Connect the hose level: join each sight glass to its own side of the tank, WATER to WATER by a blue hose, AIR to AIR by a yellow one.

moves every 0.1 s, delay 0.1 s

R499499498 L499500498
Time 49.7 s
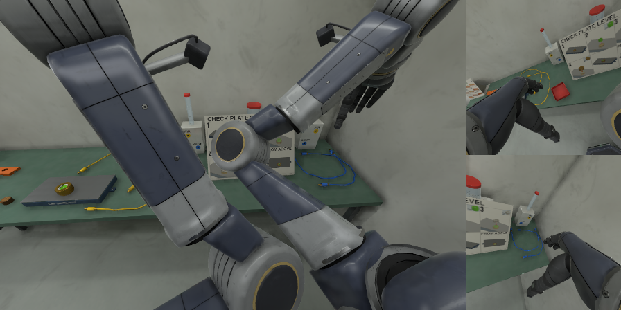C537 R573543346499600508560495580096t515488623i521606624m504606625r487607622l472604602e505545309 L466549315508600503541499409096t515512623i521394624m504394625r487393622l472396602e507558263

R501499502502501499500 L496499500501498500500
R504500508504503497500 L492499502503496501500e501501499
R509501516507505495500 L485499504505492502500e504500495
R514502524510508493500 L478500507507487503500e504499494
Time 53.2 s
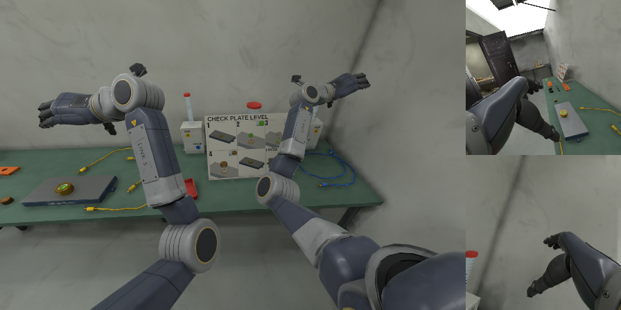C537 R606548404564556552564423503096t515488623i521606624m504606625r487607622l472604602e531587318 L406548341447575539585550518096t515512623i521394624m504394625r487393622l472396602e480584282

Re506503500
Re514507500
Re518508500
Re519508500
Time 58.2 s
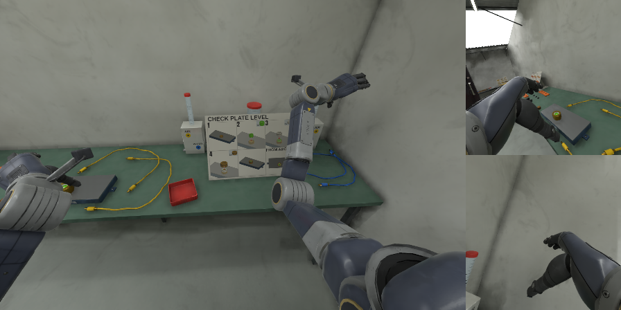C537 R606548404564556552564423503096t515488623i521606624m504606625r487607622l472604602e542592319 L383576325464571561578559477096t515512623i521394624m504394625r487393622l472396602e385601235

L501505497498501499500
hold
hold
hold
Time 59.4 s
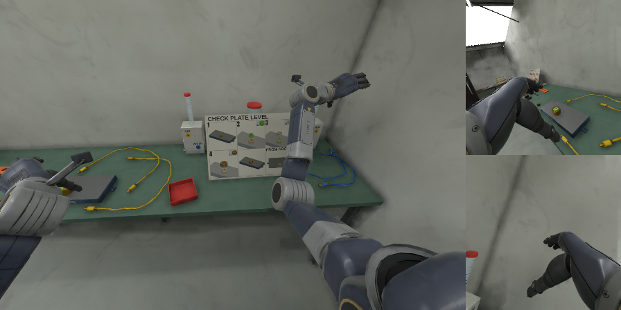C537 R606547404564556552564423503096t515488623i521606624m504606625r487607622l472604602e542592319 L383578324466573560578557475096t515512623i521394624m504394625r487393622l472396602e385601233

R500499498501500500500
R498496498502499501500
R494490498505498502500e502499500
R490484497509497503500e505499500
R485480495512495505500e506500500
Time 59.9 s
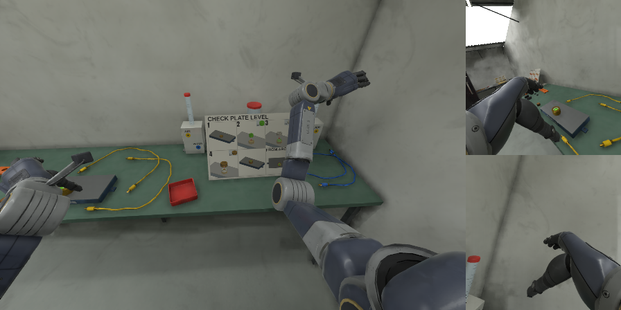C537 R604545404562554557566425500096t515488623i521606624m504606625r487607622l472604602e542592319 L383578324466573560578557475096t515512623i521394624m504394625r487393622l472396602e385601233

R478475495514492507500e507499501
R470472495516490508500e508499501
R461469494517487508500e509499501
R451469493517484509500e510498501
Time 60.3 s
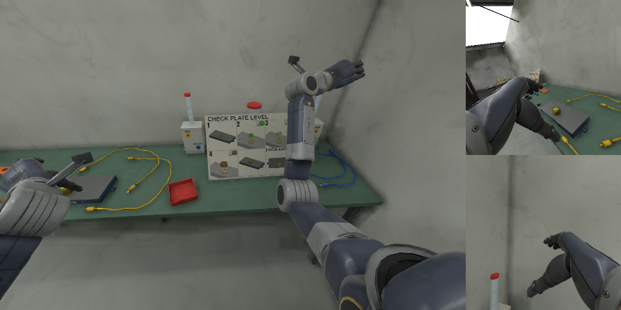C537 R594535403550547573573432493096t515488623i521606624m504606625r487607622l472604602e545592319 L383578324466573560578557475096t515512623i521394624m504394625r487393622l472396602e385601233

R441471492517480510500e511498501
R431476490515476510500e512498500
R421483487511473509500e513498500
R412493482507471508500e513498500
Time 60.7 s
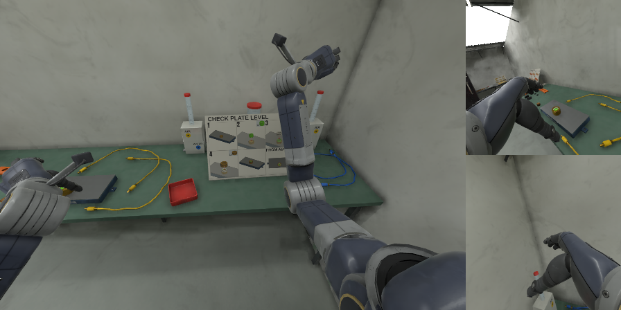C537 R562521400514529595584446504096t515488623i521606624m504606625r487607622l472604602e550591319 L383578324466573560578557475096t515512623i521394624m504394625r487393622l472396602e385601233

R407505476503469507500e513497500
R403517469498468505500e513496500
R401529461493468499500e510495501
R402536452492469490500e506494502
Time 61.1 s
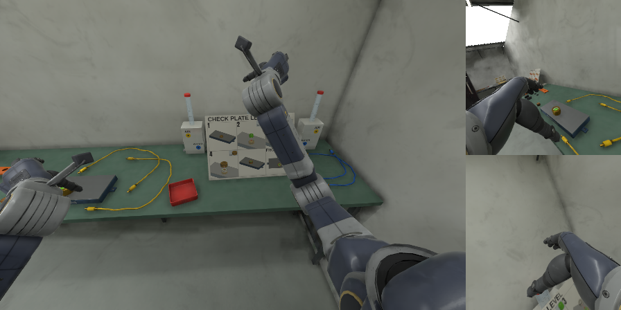C537 R517526388467526591577452542096t515488623i521606624m504606625r487607622l472604602e556590319 L383578324466573560578557475096t515512623i521394624m504394625r487393622l472396602e385601233

R408543445492470485500e503493502
R419550441492472483500e501493502
R434555438491474481500e499494502
R449557439491477481500e500492503
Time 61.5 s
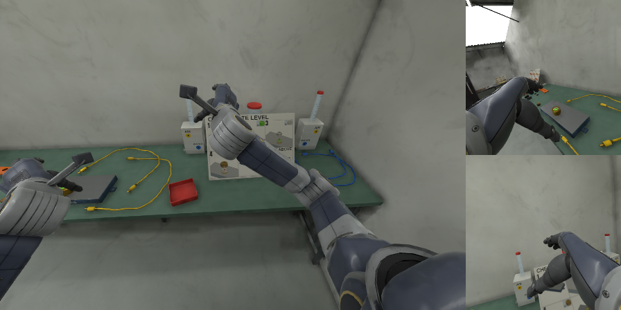C537 R478547363441547566540446574096t515488623i521606624m504606625r487607622l472604602e558587320 L383578324466573560578557475096t515512623i521394624m504394625r487393622l472396602e385601233

R463556442491479482500e500493502
R475552447491482484500e499496501
R485546453492485485500e499497501
R492538461494488487500e499496501
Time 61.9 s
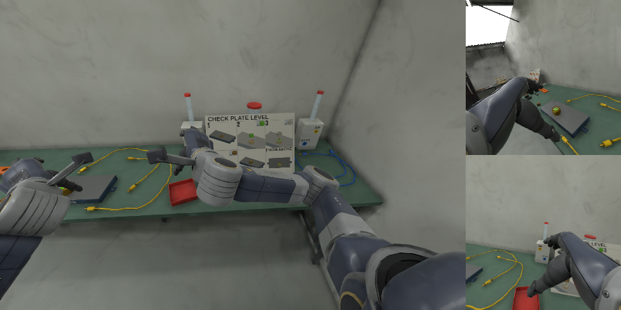C537 R463573337441570541503451587096t515488623i521606624m504606625r487607622l472604602e557585321 L383578324466573560578557475096t515512623i521394624m504394625r487393622l472396602e385601233

R497529470495491490500e500496501
R500520480496494493500e501497501
R501511489498497496500e502498501
hold
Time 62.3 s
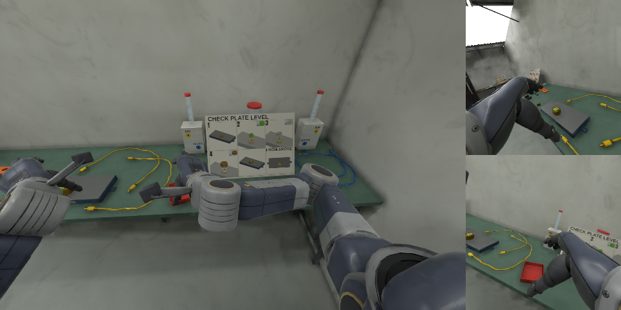C537 R461585326447580529486458590096t515488623i521606624m504606625r487607622l472604602e557583322 L383578324466573560578557475096t515512623i521394624m504394625r487393622l472396602e385601233

hold
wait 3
R502500499
hold
R502500500
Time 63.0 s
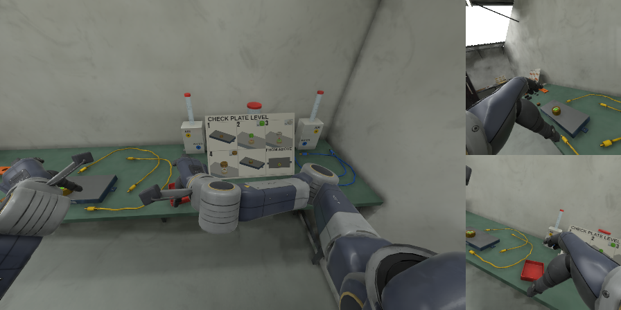C537 R462585325448580529485458590096t515488623i521606624m504606625r487607622l472604602e557583322 L383578324466573560578557475096t515512623i521394624m504394625r487393622l472396602e385601233

hold
R501499499
hold
R501495499e501497500 L501495499e500496501
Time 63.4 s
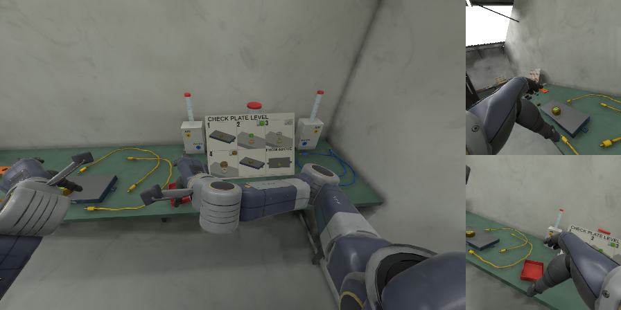C537 R462585325448580529485458590096t515488623i521606624m504606625r487607622l472604602e557583321 L383578324466573560578557475096t515512623i521394624m504394625r487393622l472396602e385601233

R501488499e502490500 L501488499e500489501
R501481499e501483500 L501481499e500482501
R501476499e500479500 L501476499e500478502
R501474499e500477500 L501474499e499476503
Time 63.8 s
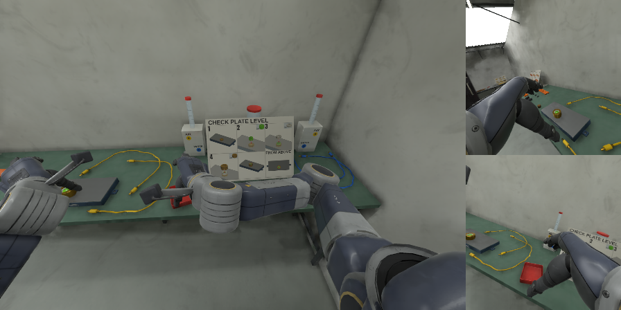C537 R462585325448580529485458590096t515488623i521606624m504606625r487607622l472604602e557584322 L383577324466573560578557475096t515512623i521394624m504394625r487393622l472396602e385602233

R501476499e500478500 L501476499e499477503
R501480499e501481500 L501480499e500481502
R501481499e501483500 L501481499e500482501
R501482499e501483499 L501482499e501482501
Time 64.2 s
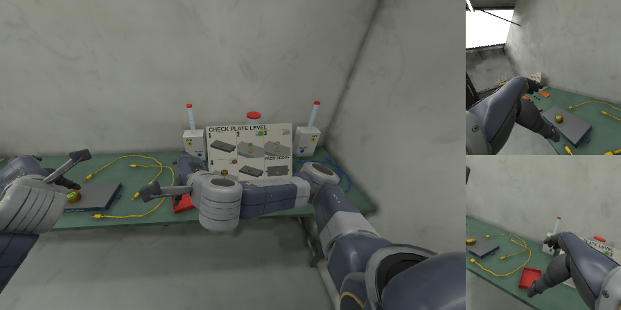C537 R462583325448580529485458590096t515488623i521606624m504606625r487607622l472604602e557583322 L383576324466573560578557475096t515512623i521394624m504394625r487393622l472396602e385601234

R501481499e501482499 L501480499e501481501
R501480499e501481500 L501479499e500480501
R501482499e502482500 L502481499e500481501
R501482499e501482500 L501481499e500481501
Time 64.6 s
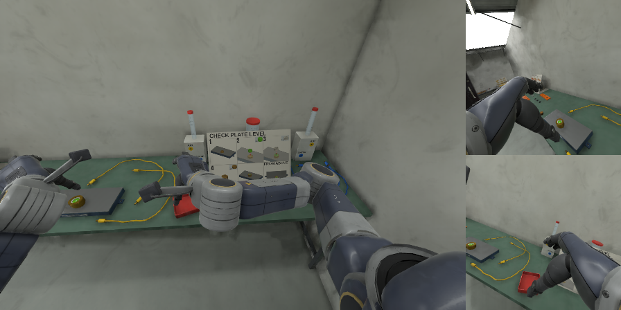C537 R462583325448580529485458590096t515488623i521606624m504606625r487607622l472604602e557583322 L383576324466573560578557475096t515512623i521394624m504394625r487393622l472396602e385601234

R501481499e501482499 L501482499e501482501
R501485499e503484499 L501486499e502484498
R501493499e503491498 L501492499e502490498
hold
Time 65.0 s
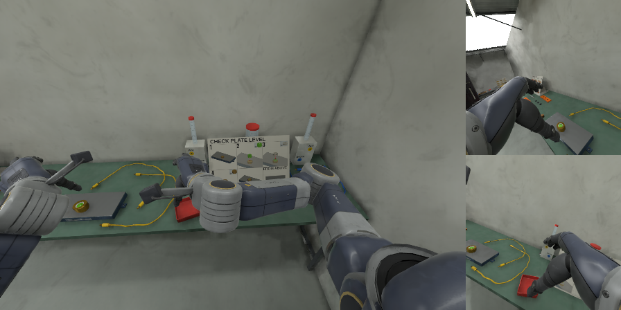C537 R462585325448580529485458590096t515488623i521606624m504606625r487607622l472604602e557583322 L383578324466573560578557475096t515512623i521394624m504394625r487393622l472396602e385601233

hold
hold
hold
hold
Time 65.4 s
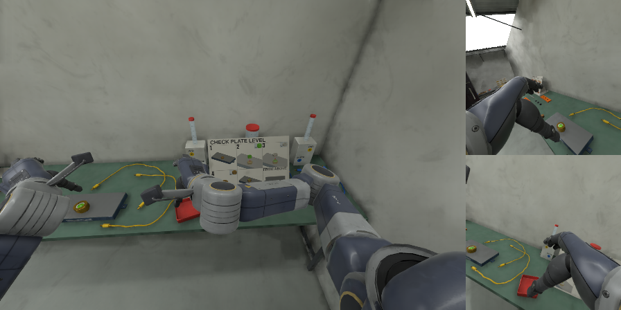C537 R462586325448580529485458590096t515488623i521606624m504606625r487607622l472604602e558583321 L383578324466573560578557475096t515512623i521394624m504394625r487393622l472396602e385601233

B503498499
B508492496
B516484491
B523477487
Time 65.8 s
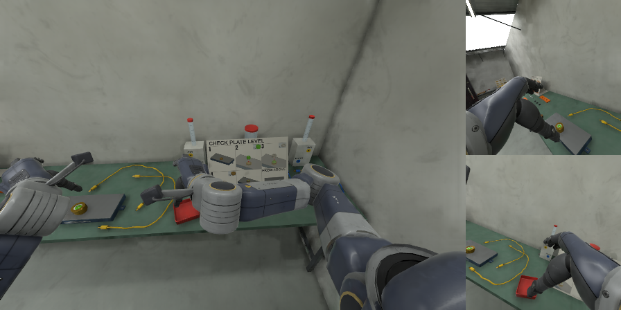C537 R462585326448580529485458589096t515488623i521606624m504606625r487607622l472604602e558583323 L383578324466572560578557475096t515512623i521394624m504394625r487393622l472396602e386601234

B530470484
B535465481
B539461479
B542457477
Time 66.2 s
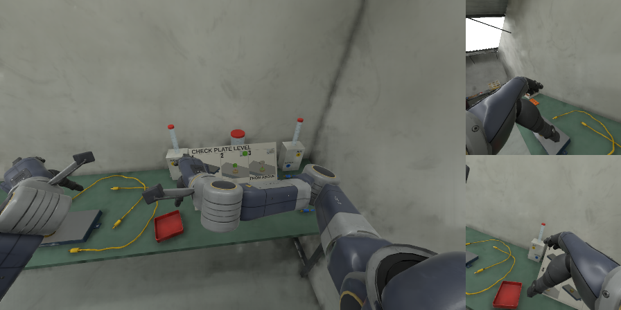C537 R462586326448580529485458590096t515488623i521606624m504606625r487607622l472604602e556583319 L384578324466573560578557475096t515512623i521394624m504394625r487393622l472396602e384601230

B545454476
B546454475
R502499500 B545454475
B544455475
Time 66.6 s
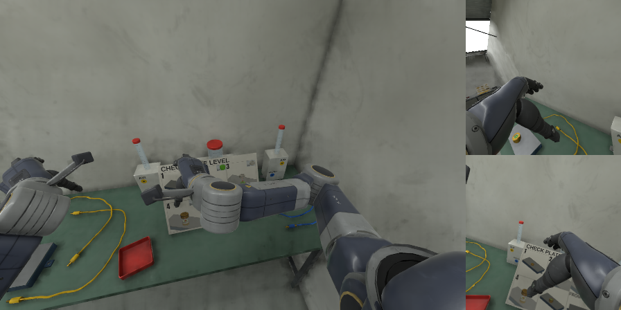C537 R462585325448580529485458590096t515488623i521606624m504606625r487607622l472604602e555583318 L383578324466573560578557475096t515512623i521394624m504394625r487393622l472396602e383601228

B541458477
B537463480
L500499497 B533468482
B527473485
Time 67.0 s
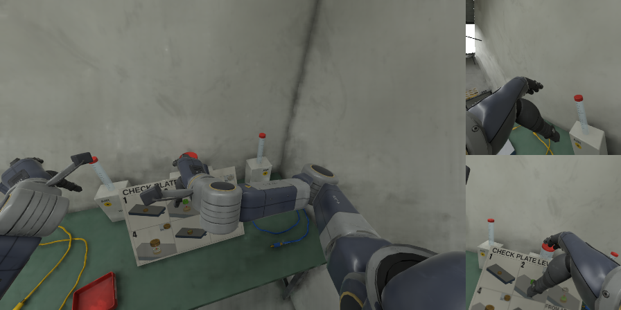C537 R462585325448580529485458590096t515488623i521606624m504606625r487607622l472604602e557583320 L383578323466573560578557475096t515512623i521394624m504394625r487393622l472396602e385601232

B520479489
B513487493
B506495497
hold
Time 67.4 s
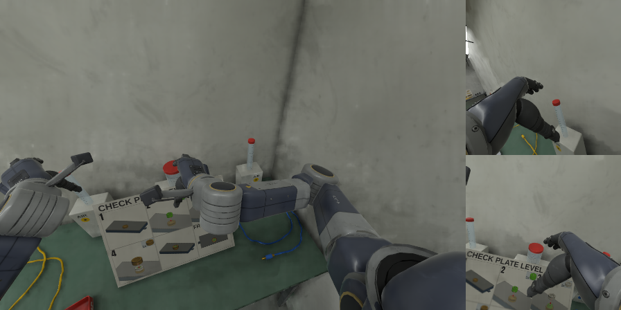C537 R462585325447580529485458590096t515488623i521606624m504606625r487607622l472604602e556583320 L383578323466573560578557475096t515512623i521394624m504394625r487393622l472396602e384601231

hold
hold
hold
hold
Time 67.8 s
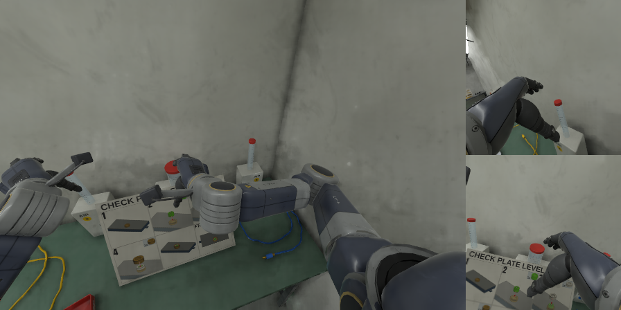C537 R462585325448580529485458589096t515488623i521606624m504606625r487607622l472604602e558583322 L383578324466572560578557475096t515512623i521394624m504394625r487393622l472396602e386601233

hold
hold
hold
hold
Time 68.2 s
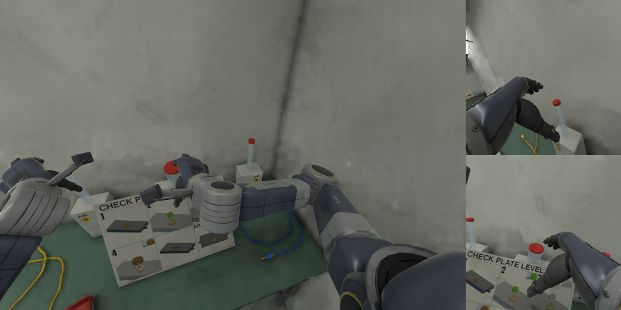C537 R462585325448580529485458590096t515488623i521606624m504606625r487607622l472604602e557583321 L383578324466573560578557475096t515512623i521394624m504394625r487393622l472396602e385601233

R498501502498499499500t500502501i500498501m500497500r500498500l500498501
R495502505495499497500t500510501i500490501m500489500r500489500l500492504
R492502508491498494500t500511501i500489501m500488500r500488500l500492504
R488502510487497492500t500513500i500488500m500488500r500489500
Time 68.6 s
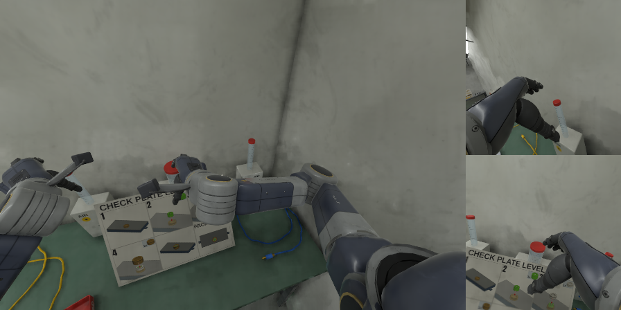C537 R460586327450584524483464592088t515495624i521598626m504599625r488599622l472599605e556583322 L383578324466573560578557475096t515512623i521394624m504394625r487393622l472396602e385601233

R487501510486497492500t500512500i500489500m500488500r500488500l501494503
R487501510487497491500t500513500i500489500m500488500r500488500l501487503e485486504
R487500511487496490500t500514500i500489500m500488500r500488500l500483502
R487499510487496489500t500501500i500498500m500497500r500495500l500492501
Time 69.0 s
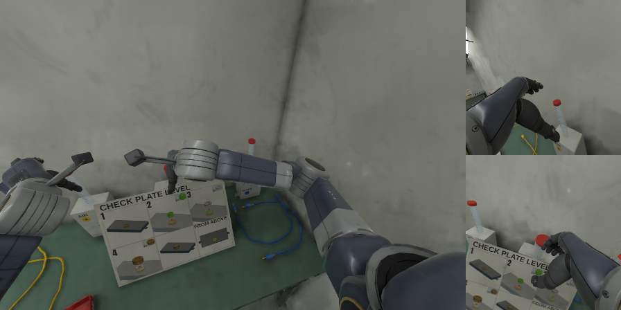C537 R454588331462593503475487596058t515510624i521584626m504583625r488584622l473586609e550578323 L383578324466573560578557475096t515512623i521394624m504394625r487393622l472396602e385601233

R488500510488497489500t500510499i500495499m500498499r500495500l500496500
R488501510489497489500t500501500i500496500m500496500l500498500
R488502510489496488500t500503500i500495500r500496500
R488503509489496488500t500501500i500499500m500500501
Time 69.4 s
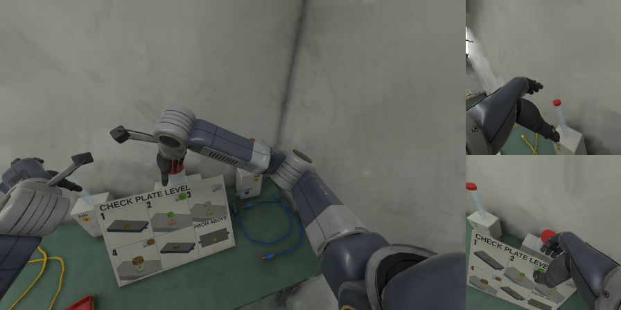C537 R450588335477596485470508595045t515518624i521578625m504579625r488578622l473579609e540572324 L383578324466573560578557475096t515512623i521394624m504394625r487393622l472396602e385601233

R488505509490497487500t501518497i500491499m500497499l500499500
R488509509491497487500t500501500i500499500m500498500
R489515508491497487500t500507499i500495499m500495499
R490519507492497487500t499492501i500503500m500500501
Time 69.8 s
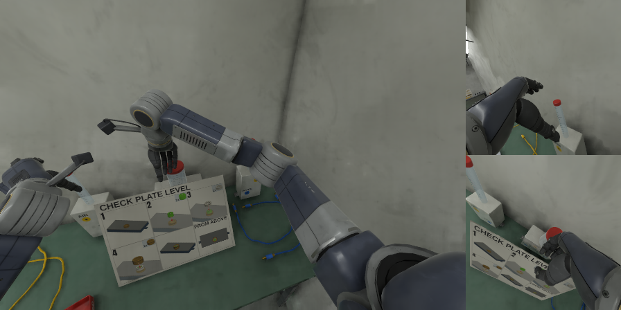C537 R444592339501594466468532589034t515525623i521573625m504575625r488576622l472578609e526565321 L383578324466573560578557475096t515512623i521394624m504394625r487393622l472396602e385601233

R494520505495498491500t500494501
R499517502498499495500m500502500
R502510500
hold
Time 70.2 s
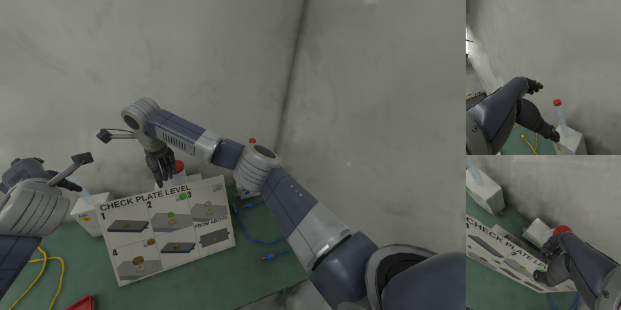C537 R442600340514590460470543585041t515519624i521574625m504575625r488576622l472578609e516564317 L384578324466573560578557475096t515512623i521394624m504394625r487393622l472396602e386601233

R502500500
hold
hold
R501499499
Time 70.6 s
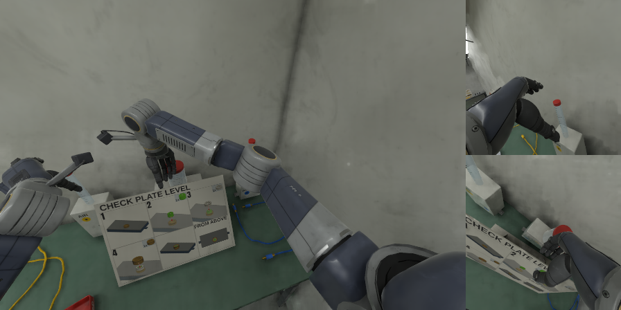C537 R442600341514591460470542586041t515519625i521574625m504576625r488576622l472578609e516564317 L383578324466573560578557475096t515512623i521394624m504394625r487393622l472396602e385601233

R501501500
R501505501
R501511501e501503500
R501517500e501504501
